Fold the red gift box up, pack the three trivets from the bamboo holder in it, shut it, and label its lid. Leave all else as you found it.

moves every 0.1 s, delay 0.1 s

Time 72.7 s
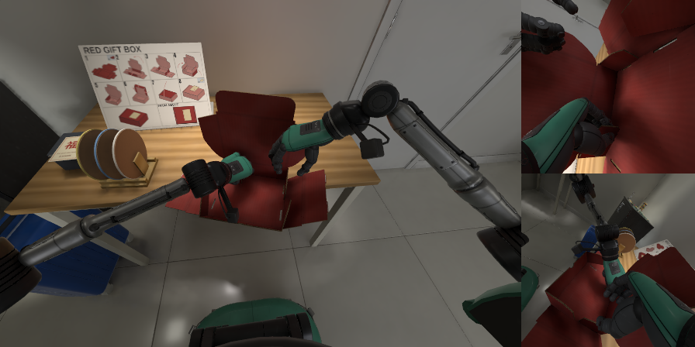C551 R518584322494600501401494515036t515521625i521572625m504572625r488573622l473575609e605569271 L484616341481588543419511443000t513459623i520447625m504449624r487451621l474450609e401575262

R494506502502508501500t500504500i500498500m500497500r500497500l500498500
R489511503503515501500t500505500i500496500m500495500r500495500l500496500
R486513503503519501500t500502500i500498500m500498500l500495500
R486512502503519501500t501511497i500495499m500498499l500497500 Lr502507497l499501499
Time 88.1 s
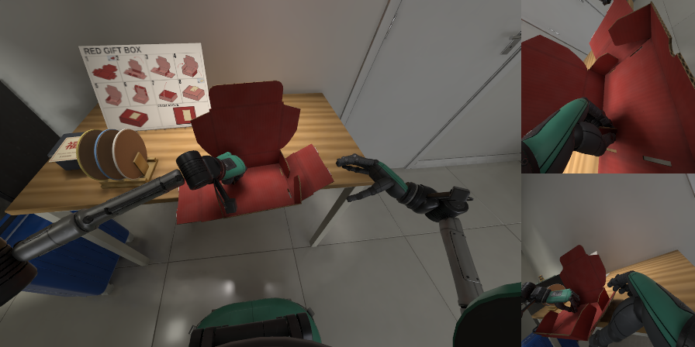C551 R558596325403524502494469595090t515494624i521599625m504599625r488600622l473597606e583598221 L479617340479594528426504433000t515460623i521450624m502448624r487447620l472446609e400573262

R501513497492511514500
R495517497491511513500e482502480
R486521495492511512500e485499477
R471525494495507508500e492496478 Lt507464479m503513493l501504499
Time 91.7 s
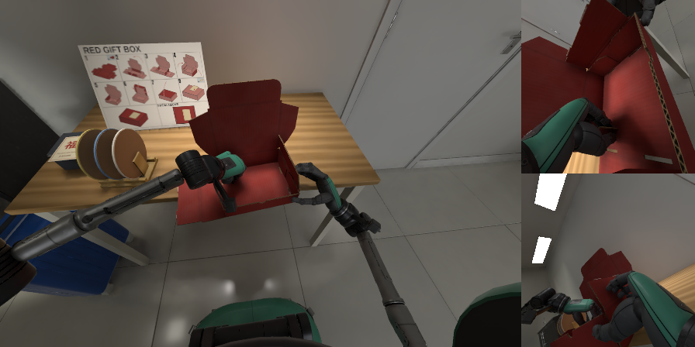C551 R526603325400492500505440580066t516509625i521587626m504593625r488588622l472589609e569603227 L479616340479594529426504432000t516461624i521450624m505449625r488448620l473448609e400573262

Rt500512499i500493499m500492500r500496500l500497500
Rt500514498i500491499m500490500r500494500l500495500
Rt500516498i500490499m500489500r500493500l500495500
Rt500512499i500493500m500490500r500492500l500495500
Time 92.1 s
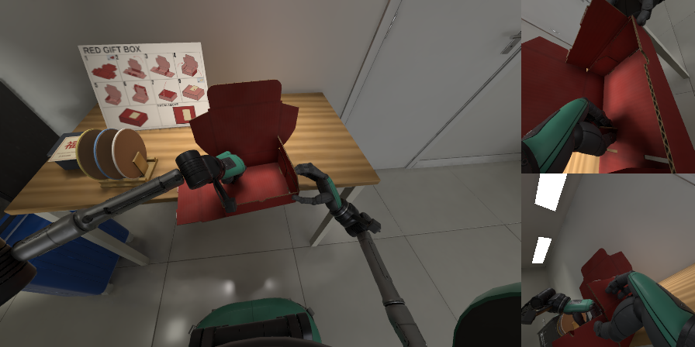C551 R526602325400492500505440580054t516515624i521580625m504589625r488585622l472583609e569603227 L479616340479594529426504432000t516461624i521450624m505449625r488448620l473448609e400573262

R497501500500499499500t499506500m500490500r500491500l500495500
Rt499502500r500491500l500495500 Lr500501500l503505498
R496501500500499498500i500499500
R495500500500500492500t499499500i500503500m500496500r500497500l500502500
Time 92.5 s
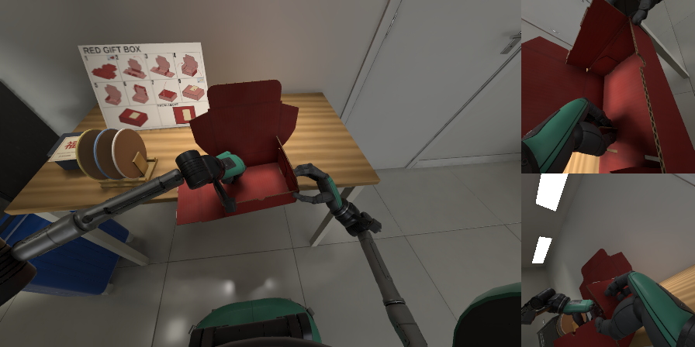C551 R526602325400493501505439579046t517518625i521575625m504584626r488581622l472577609e569603227 L479616340479594529426504432000t516461624i521450624m505449625r488447620l473448609e400573262

R494500499500501486500t498493500i500508500m500500499r500503500l500509500
R494500499500501482500t498491500i500510500m500502500r500507499l500511500
R494500499500501482500t498491500m500502500r500507499
R494499500500501482500t500495500m499501501l500503500
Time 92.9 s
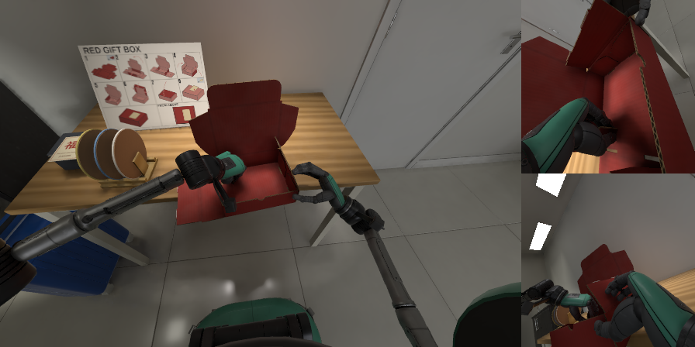C551 R526602325400509503497438579056t515512625i521582625m505585624r488583622l472585610e573602225 L479616340479593529427504432000t516461624i521450624m505449625r487447620l473448609e400573262

R493500500500501482500r500501500
R493500500500501482500m499501502
R493500500500501482500
R494500500500501482500m499501502
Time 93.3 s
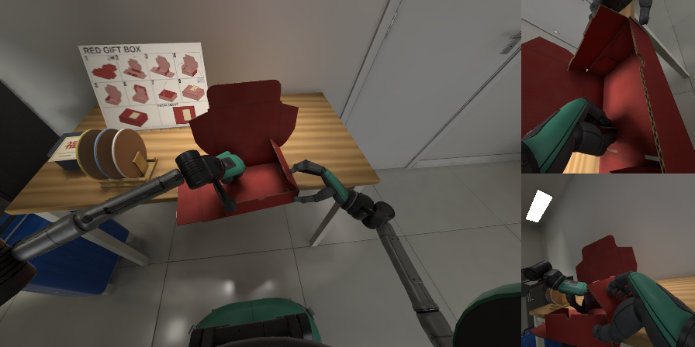C551 R525602325407535507483440578063t515507625i521585625m504586624r488587621l472589609e583598222 L479616340479593529427504432000t516461624i521450624m505449625r488447620l473448609e400573262

R494501500500501482500l500501500e528486502
R494502500500501482500
R493502500500501482500t500503500i500498500m499497501r500497500l500498500
R494502500500502482500t500506500i500496500m500498500l500498500
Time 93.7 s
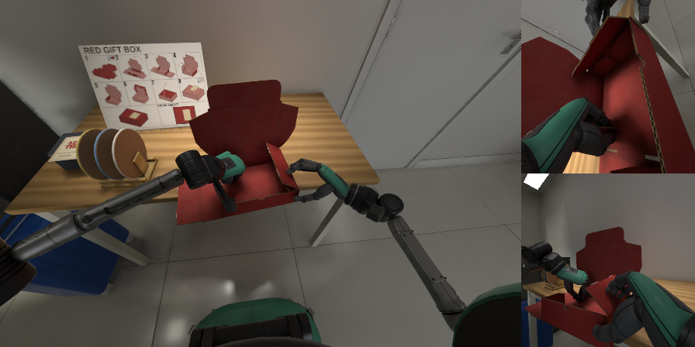C551 R524602325417554509472444578064t515507625i521585625m504587625r488587621l472589609e592594223 L479616340479593529427504432000t516461624i521450624m505449625r488447620l473448609e400573262

R494502500500502482500t501519499i500490500m500495500
R494502500501502482500t502531494i500483498m500490499
R494503499502502483500t499495500i500503500m499498501 Lt506464481r500502499
R494503499502503483500t498489500m499497501
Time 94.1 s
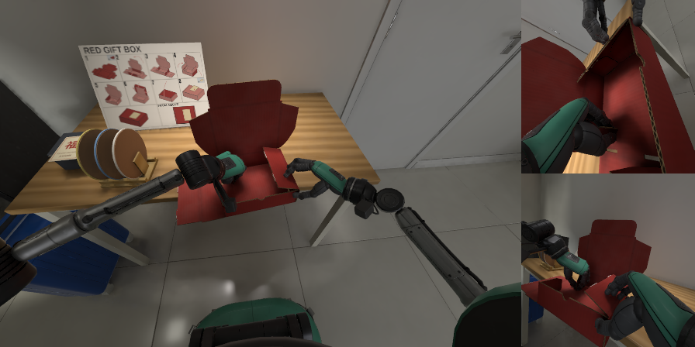C551 R522603325435575514460451578042t517521624i521573625m504585625r488584621l473583611e603586227 L479616340479593529427504432000t516461624i521450624m505449625r487447620l473448609e400573262

R494503500502503483500i500509501m500495501r500497500l500497499
R494504500501503483500t499496500i500501500m500495501
R494505500501503483500t500501500m500495501r500498500
R494506499501503482500m500495501l499504499
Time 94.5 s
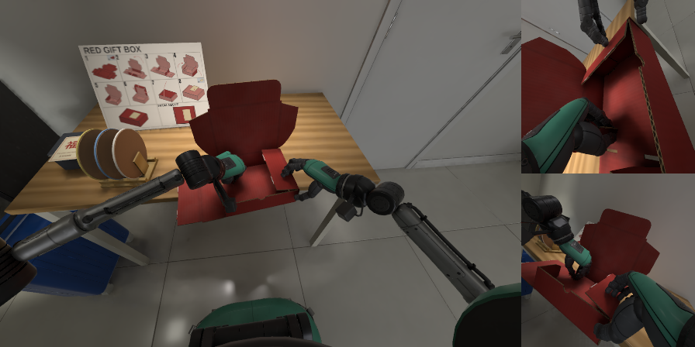C551 R522602325454587521454457578057t515510624i521582625m504583625r488582621l474580610e601588229 L479616340479593529427504432000t516461624i521450624m505449625r487448620l473449609e400573262

R494507499501503482500t500502500
R495508499500502482500m500495501
R495508500500502484500t500501500m501495501
R497508500
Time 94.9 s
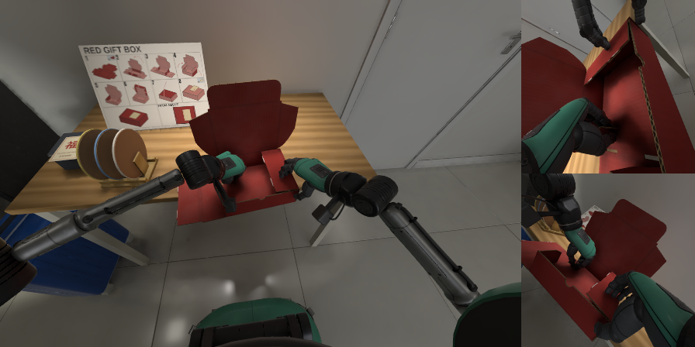C551 R521603325478594526448465578055t515512624i521582625m503582625r488582621l473584610e597591233 L479616340479593529427504432000t516461624i521450624m505449625r487448620l473448609e400573263

hold
R500508499497500499500 Ll501504498
hold
hold
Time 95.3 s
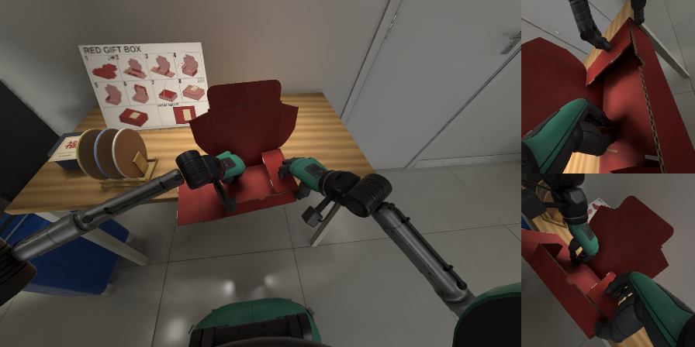C551 R521603325482594528447467578054t515512624i521582625m504581625r488582621l473584610e597592234 L479616340479593529427504432000t516461624i521450624m505449625r487448620l473449609e400573262

R502508500497494500500t500496500i500504500m501500501r500504500l500504500
R506508500498489500500t500497500i500503500r500503500l500503500
R508508500498486501500t500493500i500507500m502506501r500507500l501504500
R508507501498485501500m501507501
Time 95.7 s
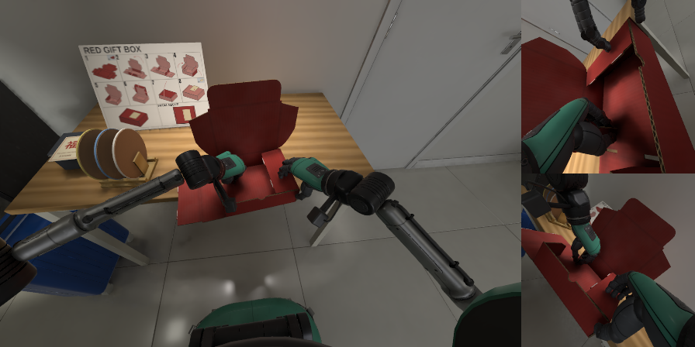C551 R522603325480594527440466573059t515509624i521585625m504583625r488585621l473587610e603587235 L479616340479594529427505432000t516461624i521450624m505449625r487448620l473449608e400573262

R508507502499484501500m501506501r500504500l500503499
R507507504499483502500t500504500i500496500m500497501r500496500l499497500
R507506505499483502500m500495500l499495500
R506506506500483502500t500505500i500495500r500495500l500494500
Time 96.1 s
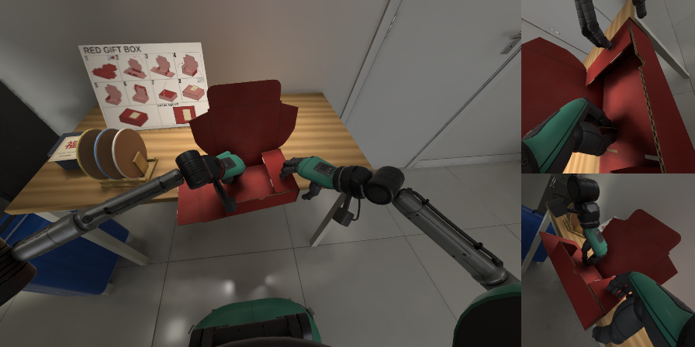C551 R524604325473594523428465559067t515506624i521588625m505589625r488588621l473589609e610579238 L479616340479594529427504432000t516461624i521450624m505449625r487448620l473448608e400573262

R504506506500484503500t500504500i500495500m499495500r500495500l500496500
R502505506500485504500t500504500i500495500m499495500r500495500
R501505506500486504500t500504500m500495501
R501505506500486504500m500495501
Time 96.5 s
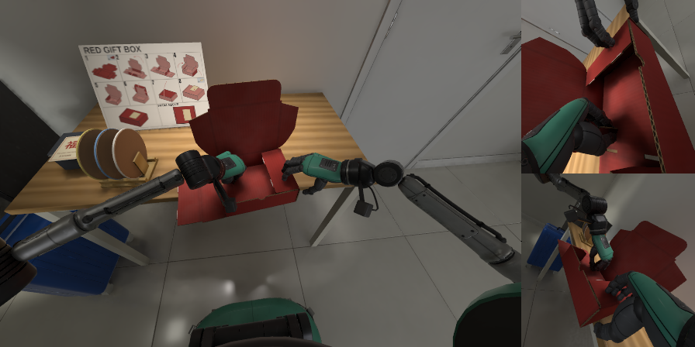C551 R526605327463591517417459538056t515512624i521582625m504585625r488580622l473582609e612576244 L479616340479594529427505432000t516461624i521450624m505449625r487448620l473449608e400573262

R500505506500486504500m500495501
R500504506500486504500t500504500i500497500m500499501r500497500l500497500
R499504506500485504500t501519497i500490499m500496500l500496500
R499504506500483505500t502526494i500486498m500494499r500497500l500496500 Li498517491l503505498
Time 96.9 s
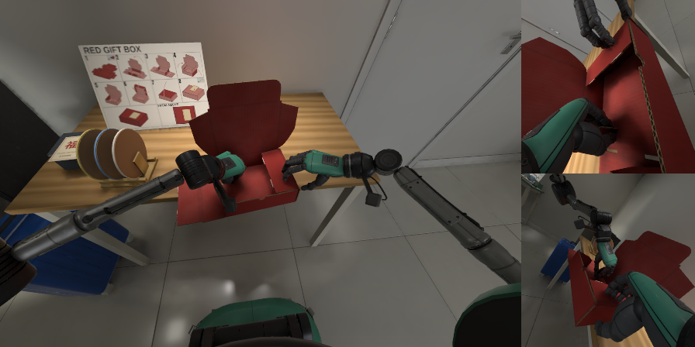C551 R526605329455589512414454523050t515515624i521580625m504581625r488579622l473581609e608579248 L479616340479594529427504432000t516461624i521450624m505449625r487448620l473449608e400573262

R498504506500481506500t502524494i500485498m500492499r500497500l500497500
R499503506499480505500t501507499i500490499m500495500r500496500l500496500
R496502505499481502500t499483504i500500501m500496501r500498500l500498500
R492501504500482499500t498492503i500498500m500500501r500498500l500498500
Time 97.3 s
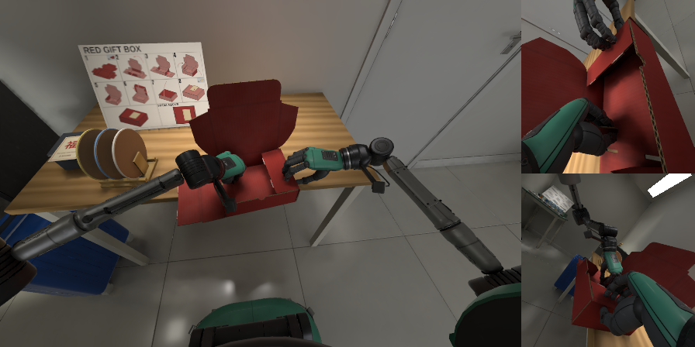C551 R525605331447585498415447498022t517536621i521572625m504575624r488574622l473576609e599583260 L479616340479594529427505432000t516461624i522450624m505449625r487448620l474449608e400573262

R490501502502486496500t499497501r500497500l500497500
R491501501504492493500t500505499m500501500
R493500500506498492500
R494500499507501492500
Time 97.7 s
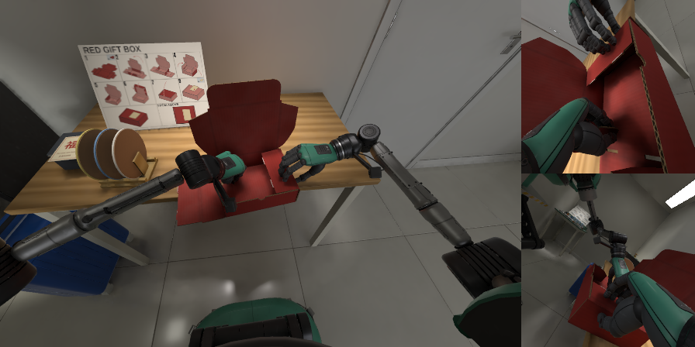C551 R523604331453588493414453482031t516526624i521571625m504575625r488571622l473573609e597581266 L479616340479594529427504432000t516461624i522450624m505449625r487448620l474449608e400573262

R494502499507502490500
R494504499506502488500
R493506499505501485500
R493508499504500484500
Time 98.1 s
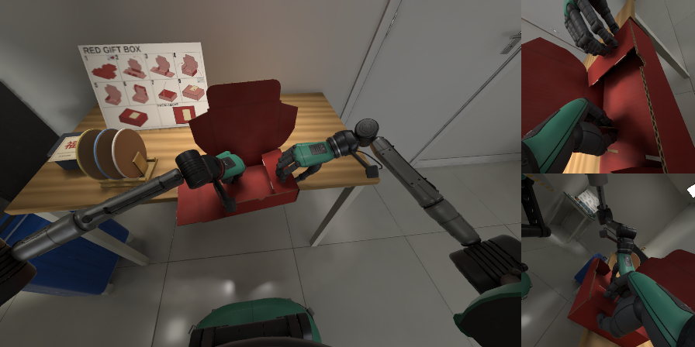C551 R522605331466594502407467481032t516525624i521571625m504575625r488571622l473573609e599579267 L479616340479594529427504432000t516461624i522450624m505449625r487448620l474449608e400573262

R494509499503500485500
R494511499503500487500
R494511499502500489500
R494510499502500489500t501507499i500498500m500499500r500499500l500499500
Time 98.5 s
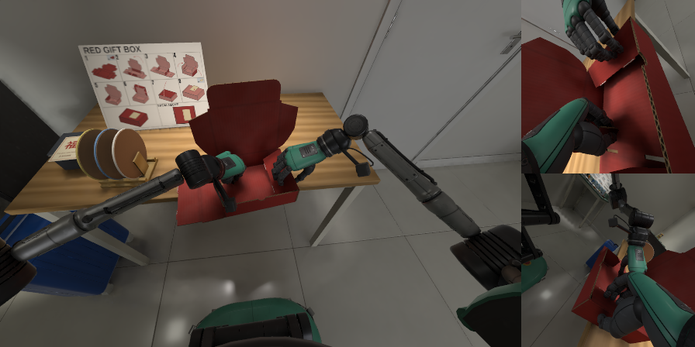C551 R522608331486599507403488480032t515525624i521571625m504575625r488571622l473573609e598577270 L479616340479594529427504432000t516461624i522450624m505449625r487448620l474449608e400573262

R495510499502500489500t501509499
R496511499502500489500t501511498
R497512499501500489500t502513498i500498500m500499500
R497512499501500488500 Li497516492r501503499l501504498
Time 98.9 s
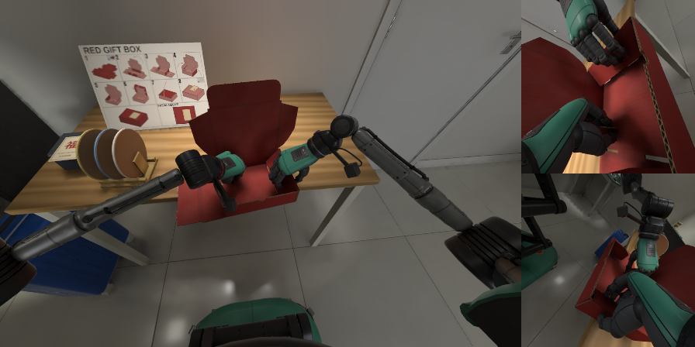C551 R521611331502599510402504480031t515525624i521570625m504574625r488570621l473572609e597576274 L479616340479594529427504432000t516461624i522450624m505449625r487448620l474449608e400573262

R497513500499500486500t502513497i500496499m500499500
R497512500498500486500t502515496i500494499m500497500r500498500l500498500
R498509501498500491500t502516496i500494499 Li498517491l502504498
R500506500t502516496
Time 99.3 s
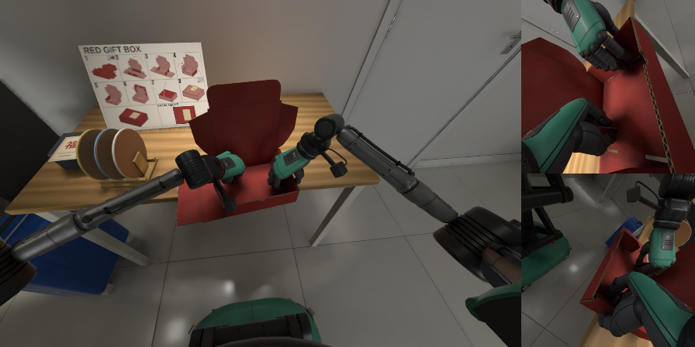C551 R522614332518598510404520481026t515528624i521567624m504573625r488569621l473571609e593575277 L479616340479594529427504432000t516461624i522450624m505449625r488448620l473449608e400573262

R502506500499500501500t502518495i500495499m500498499r500499500l500499500 Li498519490
R503506501499500502500t502518495i500493499m500497499r500498499l500499500
R504506501499500503500t502518494i500492498r500497499
R504505501499500504500t502519494i500490498
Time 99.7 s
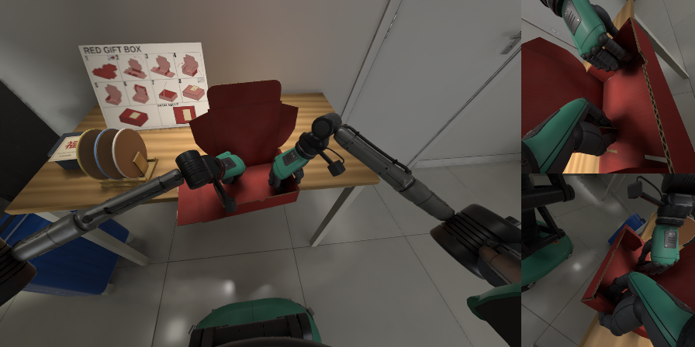C551 R523614332519598509404521480024t515530624i521568624m504571624r488569622l473570609e593575278 L479617340480594529426505432000t515461624i520450624m505449625r488448620l473449608e400573262

R505505501498500504500
R505504502498500504500t503519494i499489498m500496499l500499500
R504504502499500505500t503519494i499487497m500495499r500496499 L498509499
R504504501499501505500t503519493i499485496m500494498
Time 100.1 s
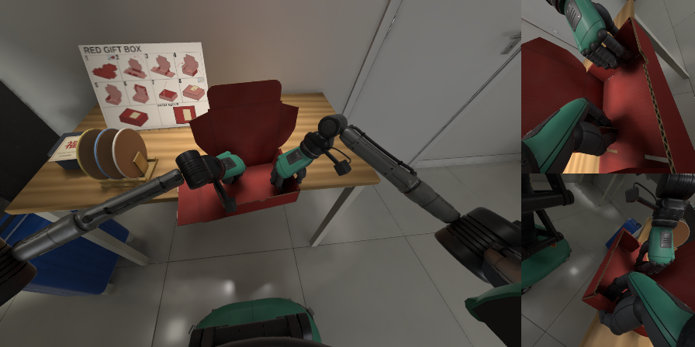C551 R524614332512599507403514479021t515534623i521569625m504571625r488570622l473569609e595576276 L479616340480594529426505432000t516461624i521450624m505449625r488448620l473449608e400573262

R504503501499501505500t503520493i500483496m500493498r500495499l500499500
R503503502498500505500
R502503501499500503500t503520492i500482495m501492498r501494498
R501504501500501499500t503521492i499481494m501491498r501493498l500499500
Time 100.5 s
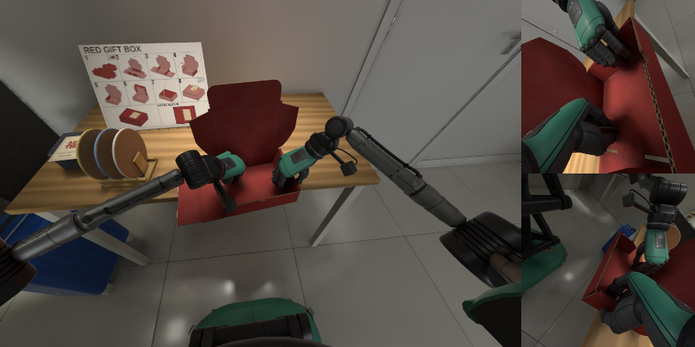C551 R524614332505600506402506479018t516536622i521569625m504570625r487569622l473568609e596576274 L479616340480594529426505432000t516461624i521450624m505449625r488448620l473449608e400573262

R500504500t503522491i499481494l500498500 Li499517491l503504498
R499504500500500497500 Li499518490
R499505500t503523490i499483494m500494498r500495499
R498505499500500498500t503523490i499483494m500494498l500499500
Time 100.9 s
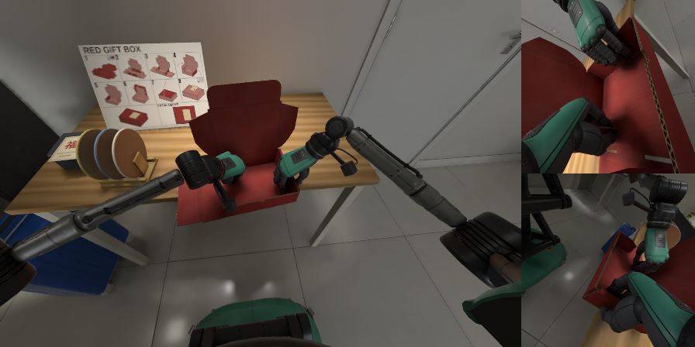C551 R525614332508599507403510480009t516540622i521563624m505565624r488565620l473566609e596576275 L479617340479594528426504432000t515461624i520450624m505449625r488448620l473449608e400573262

R498504499t503523489r500496499l500498500
Rt503524488i499485494m500495498r500498500
Rt504525488i499484494l500498500
Rt504526487i500483493m500495498r500498500
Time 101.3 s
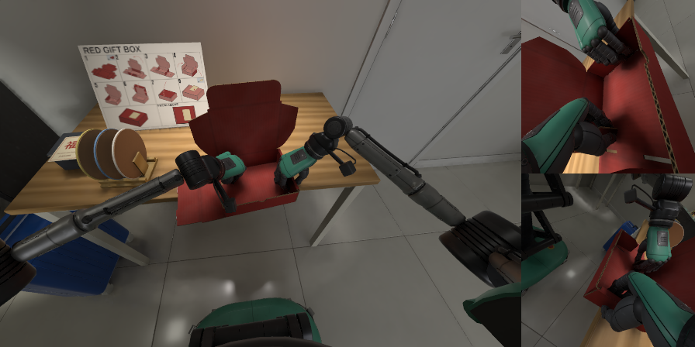C551 R525615332510599507403511480004t516542621i520560624m505562623r488563620l473564609e596576275 L479617340480594528426504432000t515461624i520450624m505449625r488448620l473449608e400573262

R496503499500500499500t503521491i500487495m500496499
R494502498500500496500t501507497i500496498m500499499r500499500 Ll502503498
R491501498501499493500t500499500i499501500m500501500r500501500l500501500
R490500497501499491500i500502500m500502500r500502500l500503500
R489498497501500491500t500501499i500503500m500503500r500503500l500504500
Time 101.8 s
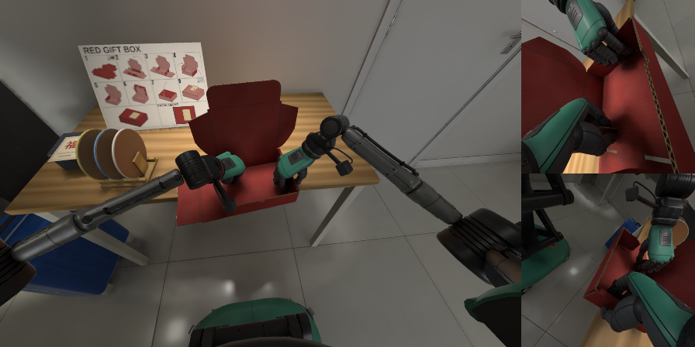C551 R524614332517598508404518480009t515537623i520560623m504562623r488563621l473564609e593575277 L479617340479594528426504432000t515461624i520450624m505449625r488448620l473449608e400573262

R489497497502500491500t500502498i500503500m500503500r500503500l500504500
R490497498502500492500i500503500m500503500r500503500l500503500
R493499499501500497500t501507497i500501500m500501500r500501500l500502500
R496501500500500503500t500500501i501503502m500502503r500499501l500497500 Lt507464480i499517491l501502499
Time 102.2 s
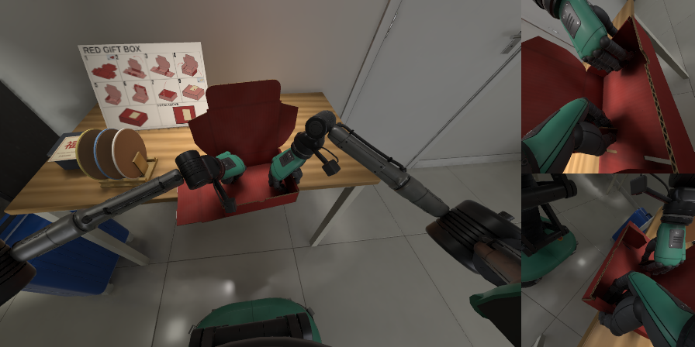C551 R522614331529595510407530481020t515529624i520564624m504566623r488567621l473568609e591575280 L479616340480594528426504432000t515461624i520450624m505449625r488448620l473449607e400573262

R498503500499500506500t500499501i501501502m500500503r500497501l500496500
R499503500499500506500i500499502m500498502r500497501
R501504501499500504500i500496500m500495500r500497500
R502503501499499503500t501513497i500496498m500498499r500497500l500498500 Li498515492m499510494
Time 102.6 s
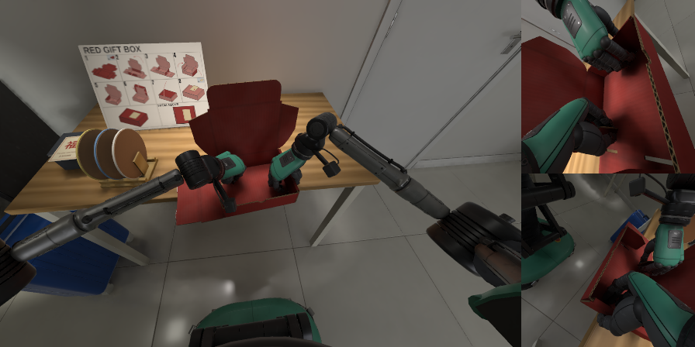C551 R522615331522597509405524481023t515526625i521565626m504565626r488564622l473565609e592576278 L479616340479594529427504432000t516461624i522450624m505449625r488448620l474448608e400573262

R503503502t502524492i500491496m500497498
R503502501499500502500t502526491i499491497m500497498 Li498516492m500508496
R502501501499500503500t503533485i499488495m500494497 Lm502504498
R501500501499500504500t504535481i499487494m500493497
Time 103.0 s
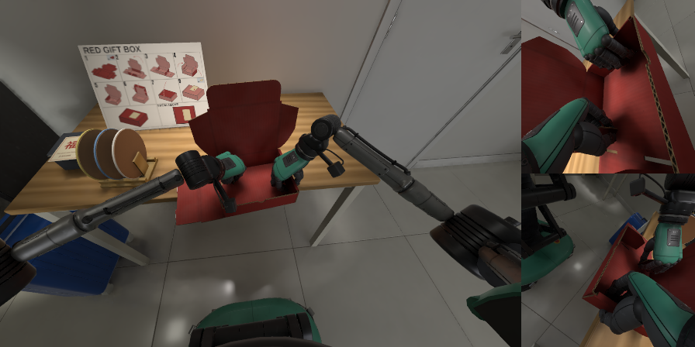C551 R523616332519598509404521480007t516537622i521557623m504561623r488561622l473563609e593576277 L478617340479594528427504432000t515461624i521450624m502449625r488448620l473448608e400573262

R501499501499500505500i500486494 Lm502506497
R501499501499500505500t505533482i500482493m500493498r500497500l500497500
R501498501499500505500i499480492m500492497 Lt507465481m501508496l500503499
R500498501499500506500i498479491m500490497r500493497l500497500
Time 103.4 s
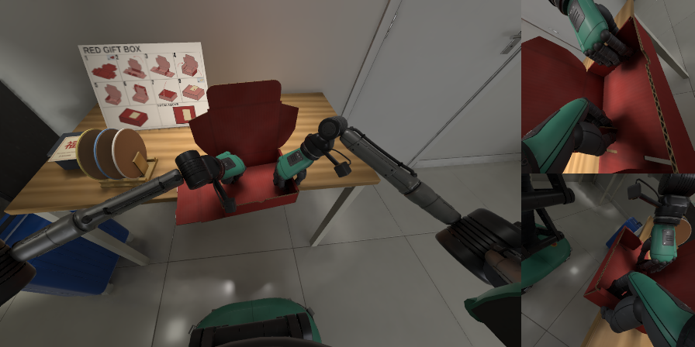C551 R524615332513599507403514480004t516540622i522558624m504560623r488561622l473562609e595576275 L479616340479594528426504432000t515461624i521450624m504448625r488448620l473448608e400573262

R500498501499500506500t505533482i499478490r500493497l500498500
R500498502499500505500
R500499501t506534481m501491496r501495498l500497499
R500500501500501500500
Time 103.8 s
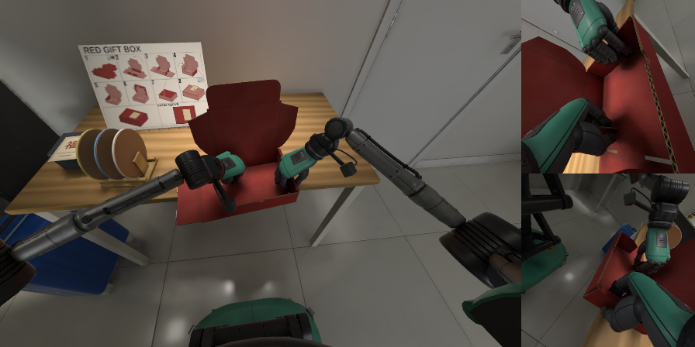C551 R524615332505600506402506479003t516540622i522557624m504559624r487560621l473560609e596576274 L479616340479594528426504432000t515461624i521450624m503449625r488448620l473449608e400573262

R500501500500501498500
R499501500501500497500
hold
R500501500500501498500
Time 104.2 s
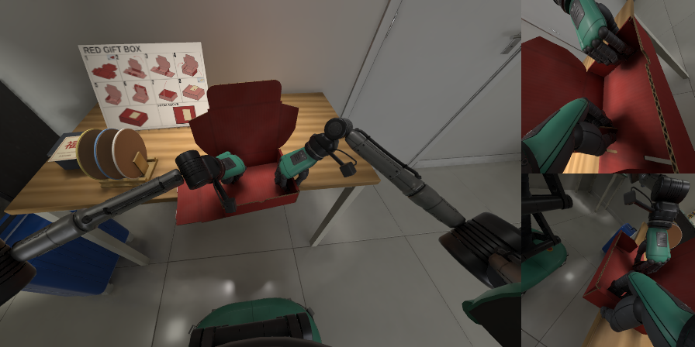C551 R524615332508599507403509479003t516539622i522557624m504559624r488560621l473559609e596576274 L479617340479594528426504432000t515461624i521450624m503449625r488448620l473448608e400573262

hold
R500501500500500499500
hold
Rt505534481m500490495r500496499l499499500
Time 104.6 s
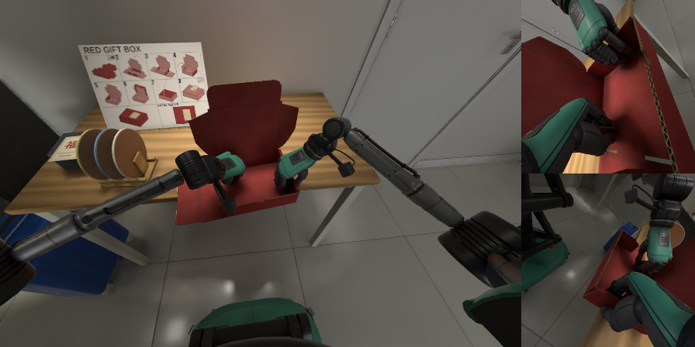C551 R524615332509599507403510479003t516539622i522557624m504559624r488559621l473559609e596576275 L479617340479594528426504433000t515461624i521450624m503449625r488448620l473448608e400573262

Rt504527487i498483492m500493496r500497499l500499500
R501499500t501510497i499494498m500497499r500499500l500499500
R501498500500501501500t500499500i500501500m500501500r500501500l500501500
R502497500500501502500i500501500m500501500l500502500
R502496501t500499500i500502500m500502500r500502500l500502500
R502495501499500502500t500498500i500502500m500502500r500502500l500502500
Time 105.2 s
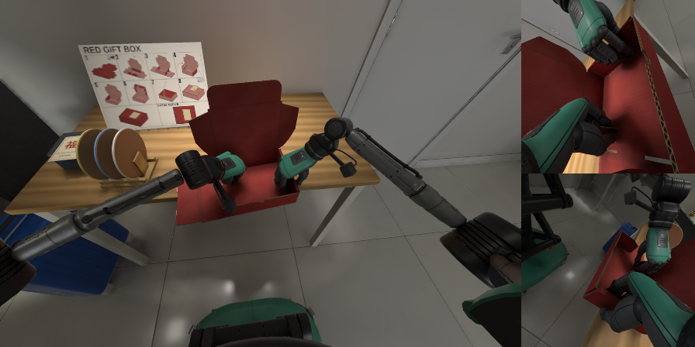C551 R525614332508600506402509480008t515537623i522560625m504561624r488562622l473561609e596576274 L479616340479594528426504433000t515461624i521450624m503449625r488448620l473448608e400573262

R502495501t500492500i500505500m500505500r500506499l500507500
R502496500500501502500t500491501i500507500m500507500r500506499l500506500
R501496501500501502500t500494501i499506500m500505500r500504500l500505500
R499490504498500503500t500494501i499504501m500503501r500503500l500505500
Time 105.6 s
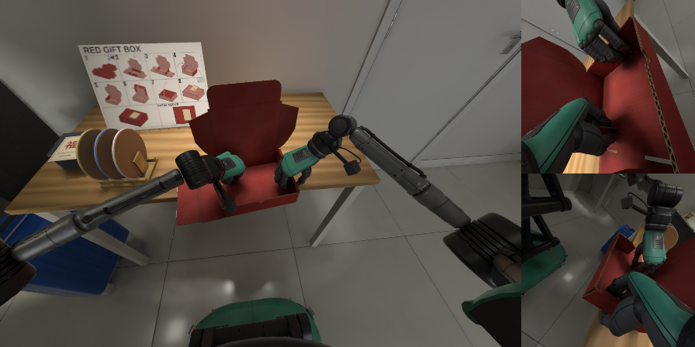C551 R525612332505600506402506481023t515529624i522567625m504568625r488568621l473567609e597576273 L479617340479594528426504432000t515461624i521449624m503449625r488448620l473448608e400573262

R498482509496499503500i499501501
R496473516496499504500r500501500
R496469521497499503500
R504476524
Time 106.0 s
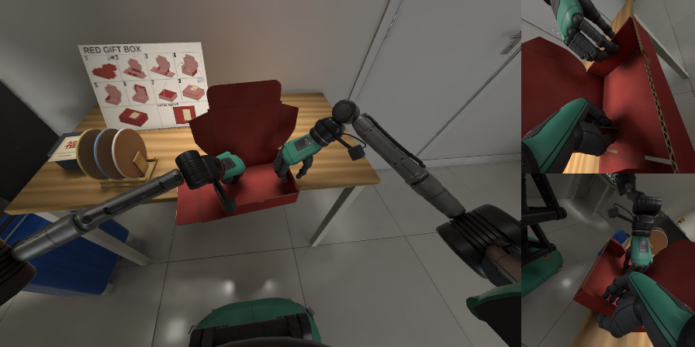C551 R524603337500600501402500479028t515526624i521569626m504569625r488570621l473571609e593573279 L479617340479594528426504432000t515461624i521450624m503449625r488448620l473448608e400573262

R511489523
R510504515
R504511506
R500510501
